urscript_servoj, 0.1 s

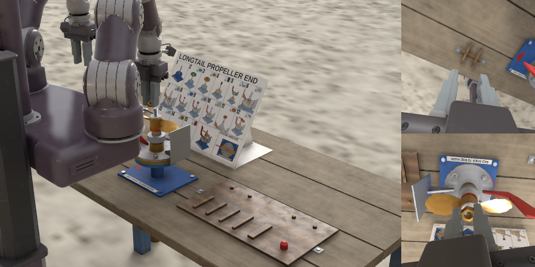R joints -39 40 11 89 1 39 -157, 409 97 254, 0 1 -100, -26 97 1, 18. L joints 33 34 -1 107 0 39 -18, 401 413 307, 0 0 -100, 26 -97 0, 30. Torso joints 859. Base. Camera -705 -1215 945, 64 64 -42, 71 -71 0
servoj([-0.6826, 0.7047, 0.2001, 1.5517, 0.0112, 0.6749, -2.7327]) # right
rq_move(206) # right
servoj([0.5823, 0.5994, -0.0148, 1.8655, 0.0002, 0.6876, -0.3173]) # left
rq_move(173) # left
set_torso([0.859])
set_base([0.000, 0.000, 0.0000])

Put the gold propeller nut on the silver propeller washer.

servoj([-0.6781, 0.7210, 0.1937, 1.5310, 0.0102, 0.6862, -2.7364]) # right
rq_move(255) # right
servoj([0.5829, 0.6002, -0.0150, 1.8645, 0.0005, 0.6882, -0.3178]) # left
set_base([0.000, 0.000, -0.0004])
